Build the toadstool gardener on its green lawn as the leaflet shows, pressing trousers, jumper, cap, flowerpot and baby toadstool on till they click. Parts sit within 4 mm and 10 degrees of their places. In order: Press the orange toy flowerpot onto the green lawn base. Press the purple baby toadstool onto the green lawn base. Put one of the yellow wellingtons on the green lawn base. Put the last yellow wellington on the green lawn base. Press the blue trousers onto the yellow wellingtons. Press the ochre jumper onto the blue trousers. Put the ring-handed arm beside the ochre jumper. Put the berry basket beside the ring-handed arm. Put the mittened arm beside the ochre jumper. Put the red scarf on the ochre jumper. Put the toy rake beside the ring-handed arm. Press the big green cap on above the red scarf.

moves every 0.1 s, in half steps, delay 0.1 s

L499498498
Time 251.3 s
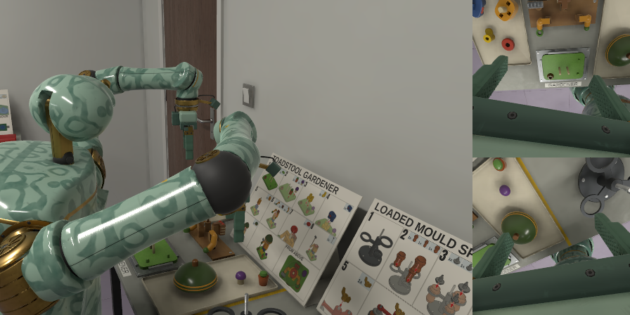C517 R501612475500600500518500402110e496558402 L465595565500600500517500401110e394547574

R497492500 L497492500e496482491
R496476498e487468500 L497478500e492456479
R496458498500500497500e477448499 L496460498e491436474
R496448498e476442501 L495448496500500497500e492430476
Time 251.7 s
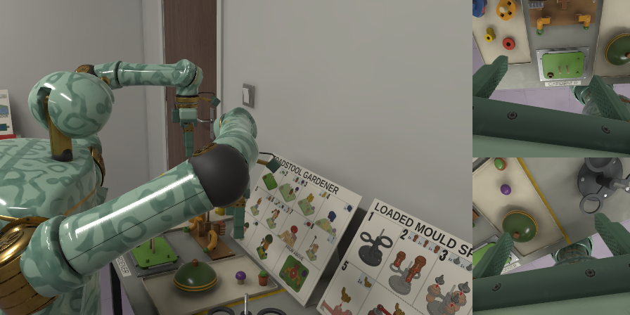C517 R501609474500600499518499402110e494556402 L465592565500600500517500401110e394543572

R497446500e477442502 L497446500e495438486
R500454500e480450503 L500454500e499442488
R501458502e482452503 L503458500500500500500e503446490
R503468500501500502500e485460504 L503466500e505450494
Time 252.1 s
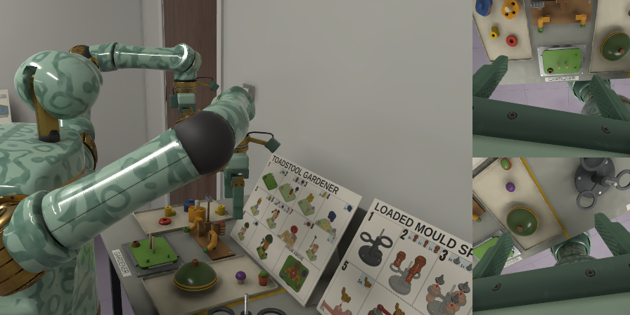C517 R500599475501600499518499402110e489544403 L465582565500600500517500402110e392529568

R502482499e492472503 L502482499500500500500e506466501
R502496499
hold
L501498502500500500500
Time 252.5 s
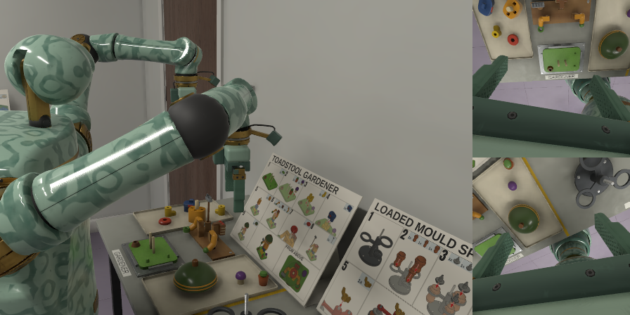C517 R500596475500600500518500402110e488538403 L465579565500600500517500402110e393522568

R499496498500500500500 L500496500
hold
B499502501
B497507503
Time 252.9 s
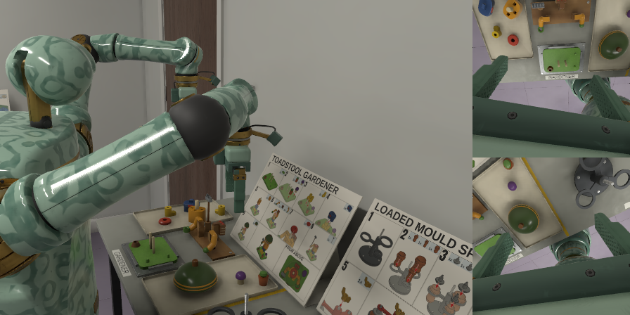C517 R501596474500600500518500402110e488538403 L465578565500600500517500402110e393522568

B495513506
B493519509
B491524511
B488529514
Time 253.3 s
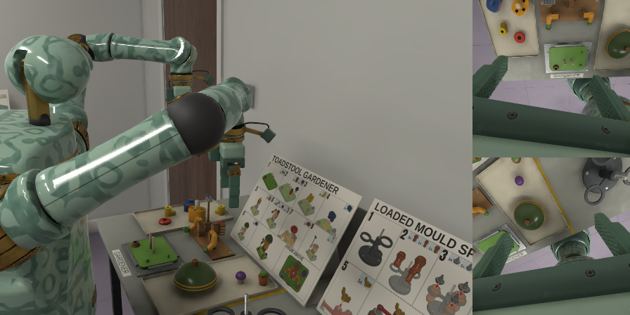C517 R497596482500600500520500402110e486538409 L460578572500600500519500402110e389522572

R498498501 B486533516
B485538517
B484541519
B483542520
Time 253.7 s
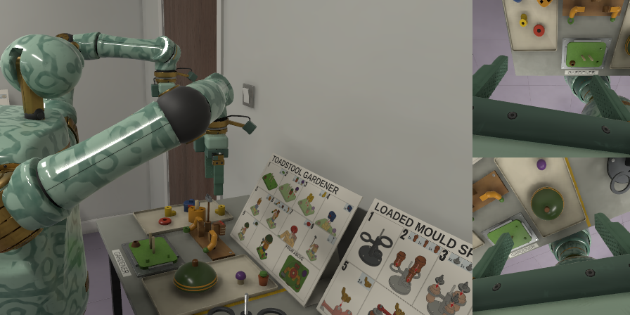C517 R485596504500600500525500403110e477538431 L443578591500600500525500403110e371522588

B482544521
B482544521
B483543520
B483542519
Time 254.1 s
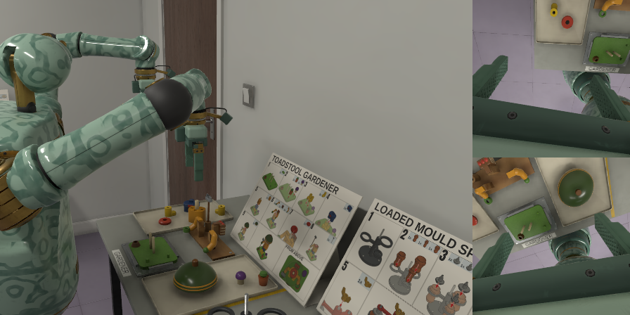C517 R472596523500600500530500405110e470538448 L426578609500600500530500405110e356522600

B484540518
B486536517
B488532515
B489527513
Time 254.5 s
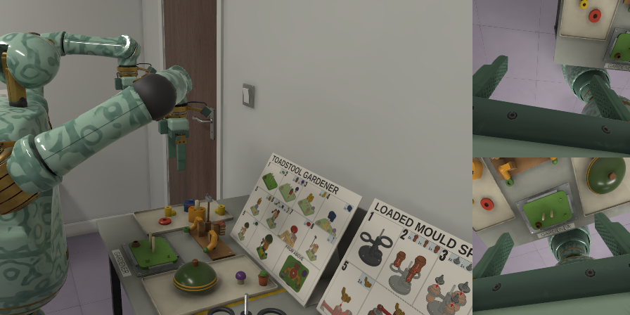C517 R458596544500600500536500407110e458538471 L406578627500600500535500406110e335522616

B491522510
B493516508
B496510505
hold
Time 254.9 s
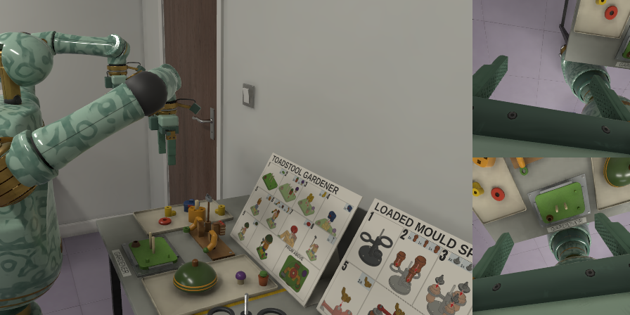C517 R451596552500600500538500407110e454538479 L398579633500600500537500407110e328522620

hold
hold
hold
hold
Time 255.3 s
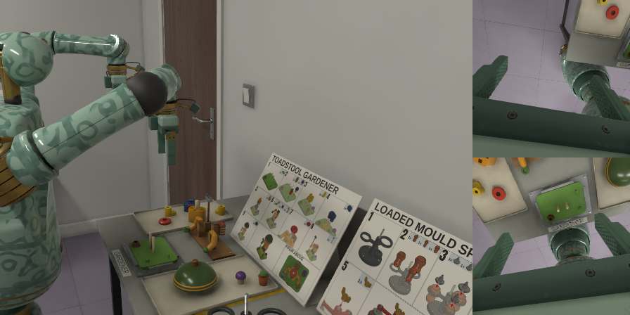C517 R451596552500600500538500407110e453538480 L398578633500600500537500407110e327522621

hold
hold
R518512487500506500495
R537526473500512500485
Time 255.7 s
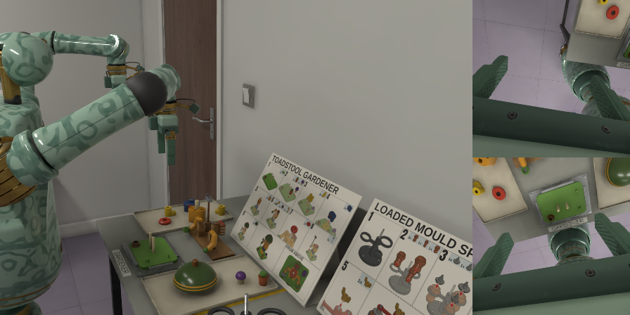C517 R453596551500600500536500407105e454538479 L398578634500600500537500407110e327522621

R559538459500516500500
R570546450500520500491
R577552446500524500500
R575550447500524500491
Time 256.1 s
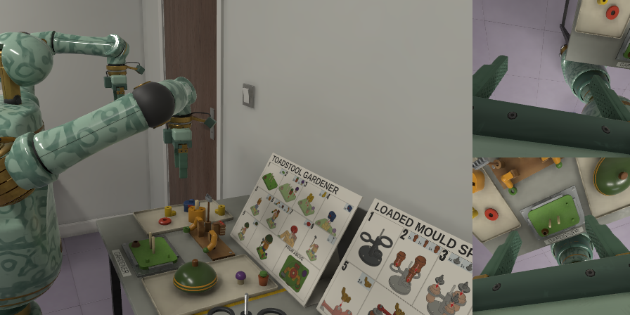C517 R465605543500600500525500403086e458542472 L398578633500600500537500407110e327522621

R575550447500522500500
R575552447499522498492
R575554447499522498500
R575554447502524499496
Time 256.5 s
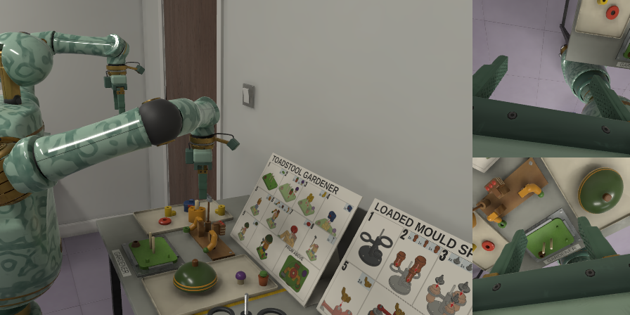C517 R481616532499600500508500400069e463549463 L398578633500600500537500407110e327522621

R574556448502522499500
R574558448500522500495
R572560449499522498500
R570558450499522498496
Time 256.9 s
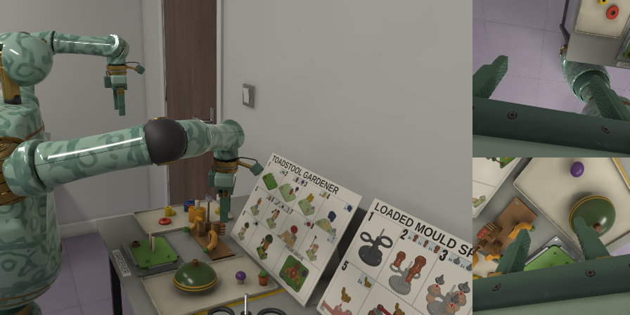C517 R496628521499600500492500400060e466558457 L398578633500600500537500407110e327522621

R570558450499522498500
R572560449502522499495
R572560449502520499500
R567558453500518497500
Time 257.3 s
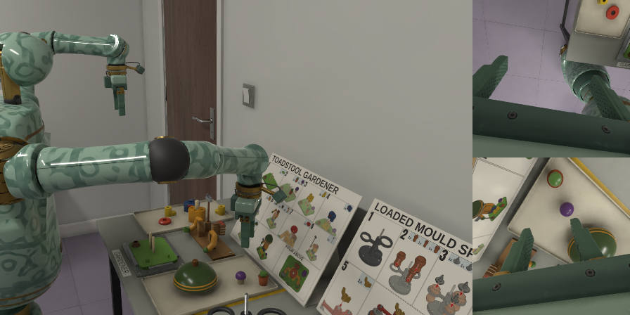C517 R511641510499600500476500403051e467567456 L398578633500600500537500407110e327522621

R546550468499514498500
R525540484499508498500
R509522496
hold
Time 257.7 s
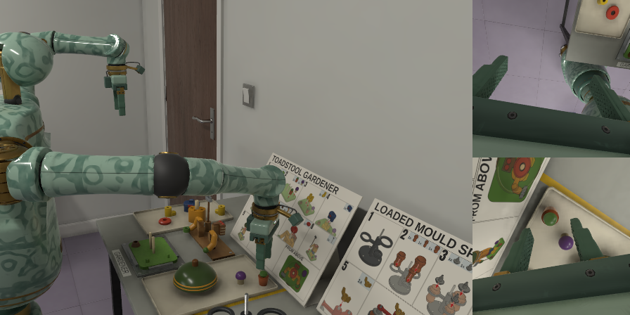C517 R520651504499600500468499405051e467575459 L398578633500600500537500407110e327522621

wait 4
R498498501
hold
hold
R500498500
hold
R500510500
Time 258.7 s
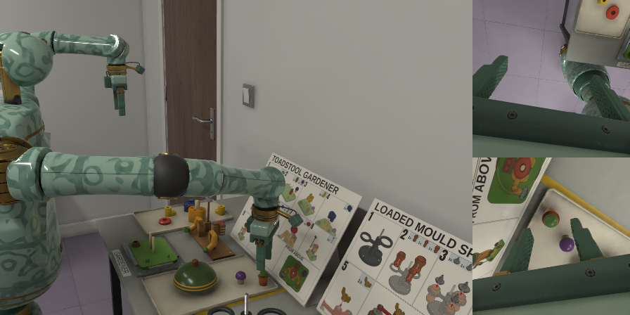C517 R520651504500600500468500405051e467576459 L398578633500600500537500407110e327522621

R500534500503502500500
R498550501
R500550500
R500538500
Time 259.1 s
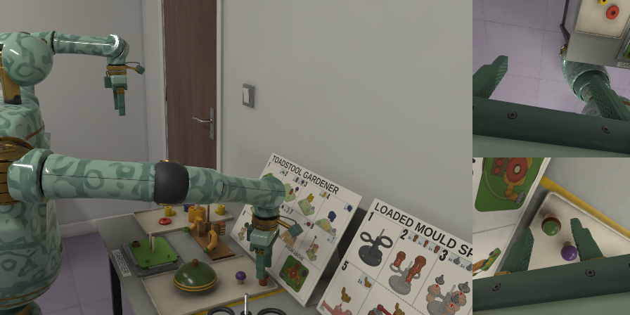C517 R520660505500600501467501406051e467582461 L398578633500600500537500407110e327522621

R500520500
R500508500
hold
hold
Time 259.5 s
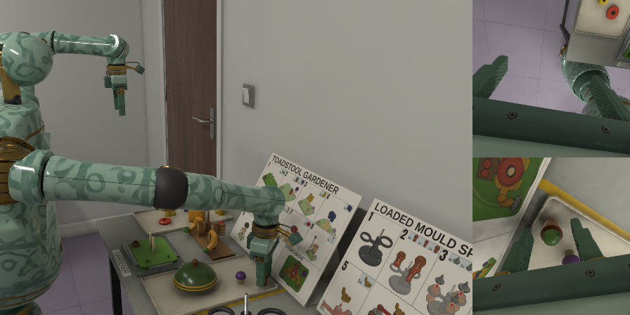C517 R520663505500600501467501406051e467584462 L398578633500600500537500407110e327522621

R498498501500500500460
R497498500500500500460
R499498498500500500460
R499500498499500498490
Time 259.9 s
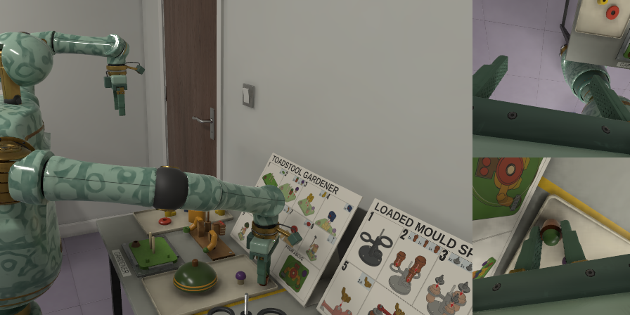C517 R520663505500600501467501406026e467584462 L398578633500600500537500407110e327522621

R500500500500500500490
R500498500500500500490
hold
hold
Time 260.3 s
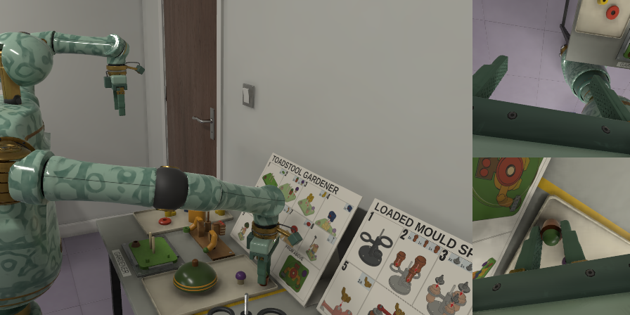C517 R520663505500600501467501406026e467584462 L398578633500600500537500407110e327522621

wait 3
R496474501
R487446502
R460432510500498500500
R429432518
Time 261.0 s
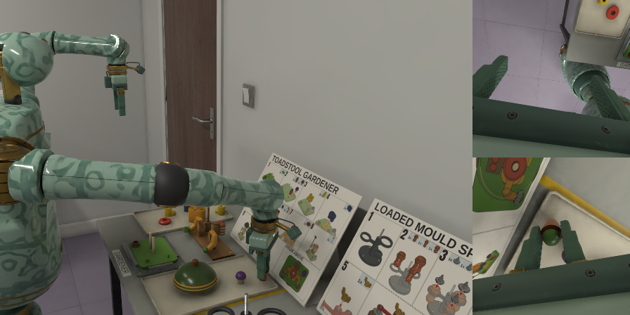C517 R519658505501600501467501406026e467580459 L398578633500600500537500407110e327522621

R409438522
R401448524500496503500
R396464525
R390474527501496502500
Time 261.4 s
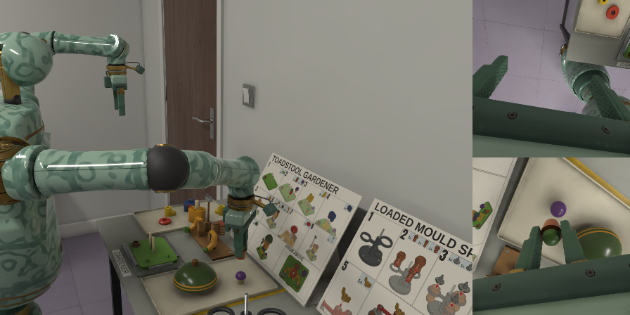C517 R500644510501600500469501405026e467566448 L398578633500600500537500407110e327522621

R390486527501496502500
R389494528500496503500
R390502529500496503500
R390506529
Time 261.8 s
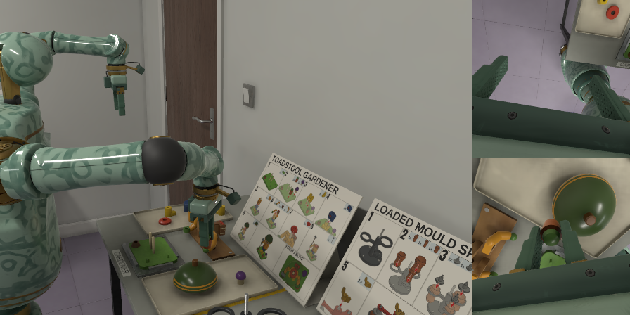C517 R477642516501600501472501404026e467564448 L398578633500600500537500407110e327522621

R389512528501496502500
R390518527501496502500
R391528528501496502500
R400534527
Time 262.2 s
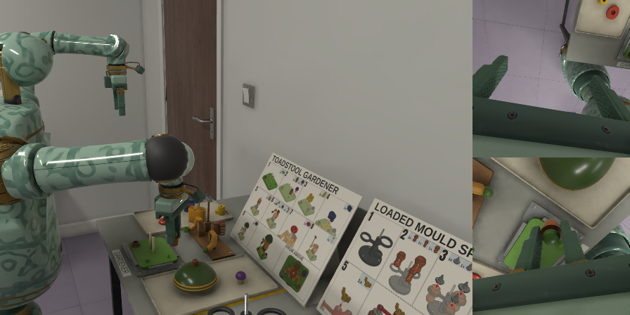C517 R457644521500600501474501403026e467565453 L398578633500600500537500407110e327522621

R423534520500498500500
R453530510500498500500
R478518504
hold
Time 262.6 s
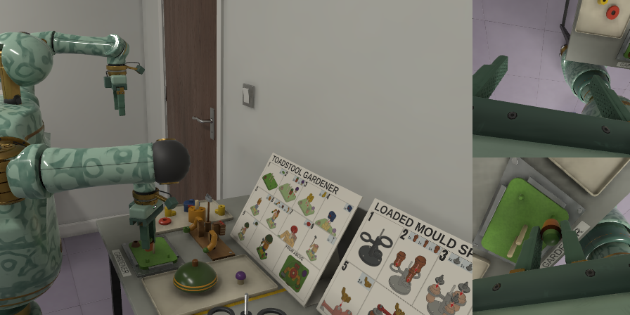C517 R440652525500600501476501403026e467571463 L398578634500600500537500407110e327522621

hold
hold
R500514500498498501500
R502526499
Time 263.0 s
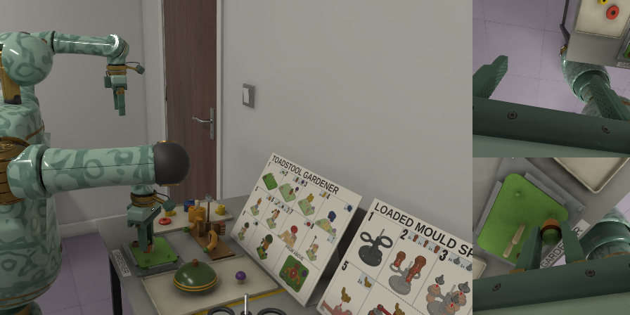C517 R440653525500600500476500403026e467571463 L398578633500600500537500407110e327522621

R502528499
R502520499
R499518498
R499518498
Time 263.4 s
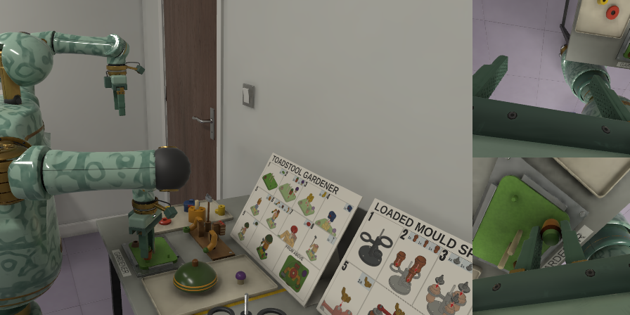C517 R440657525499600500477500403026e467574464 L398578633500600500537500407110e327522621

R500520500
R500518500
R500514500
hold
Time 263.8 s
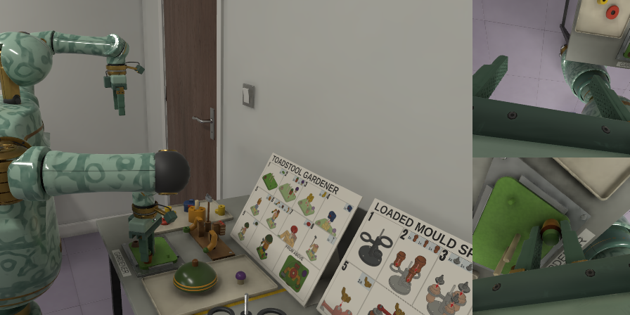C517 R440660525500600501477501403026e467576464 L398578633500600500537500407110e327522621

hold
R499504498
R499496498
R499494498
hold
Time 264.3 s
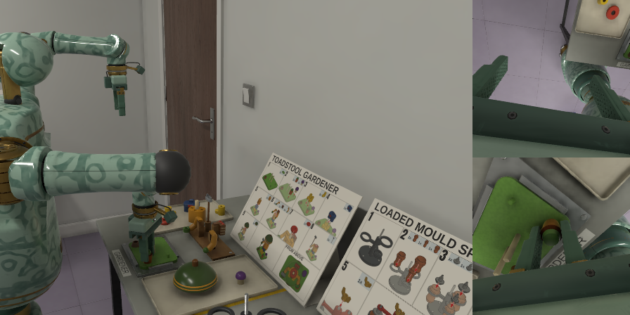C517 R440660525499600500477500403026e467575464 L398579634500600500537500407110e327522621

R500496500
hold
hold
hold
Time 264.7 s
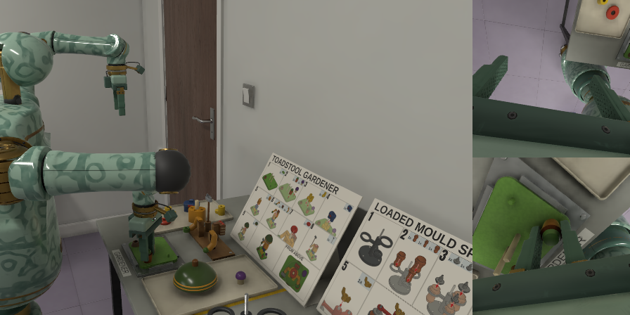C517 R440659525500600500477500403026e467575464 L398578634500600500537500407110e327522621

R500500500
R500504500501500502510
hold
hold
hold
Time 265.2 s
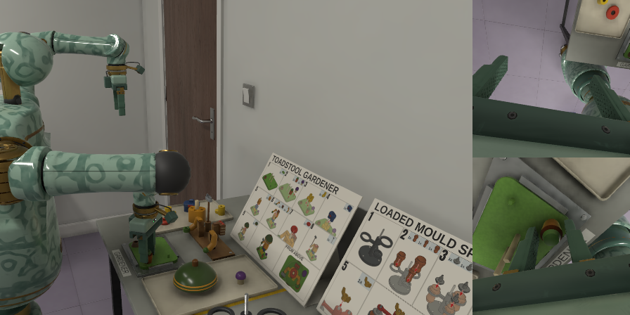C517 R440660525499600500477500403036e467576464 L398578633500600500537500407110e327522621

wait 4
R499500498
hold
hold
hold
R500474500
R506448498500500500503
R532434489499498498500
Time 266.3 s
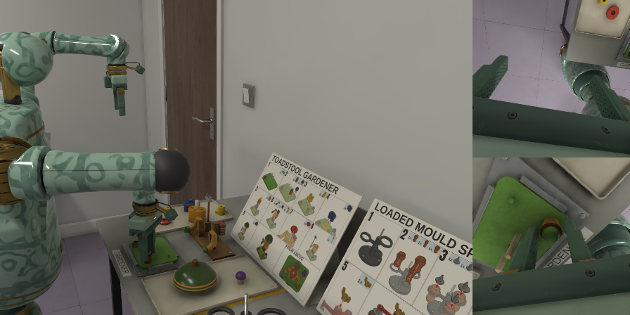C517 R441656525499600501476500403037e467575463 L398578633500600500537500407110e327522621

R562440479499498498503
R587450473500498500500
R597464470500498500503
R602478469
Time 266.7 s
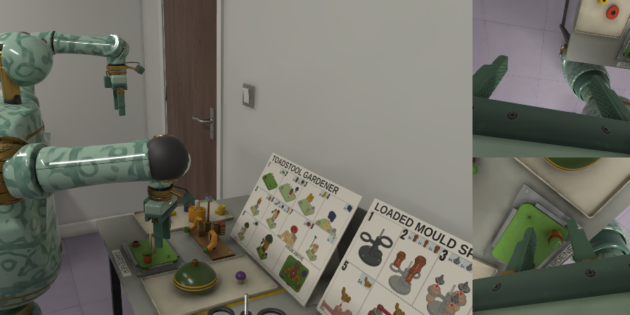C517 R455645520499600500478500402045e467566455 L398578633500600500537500407110e327522621

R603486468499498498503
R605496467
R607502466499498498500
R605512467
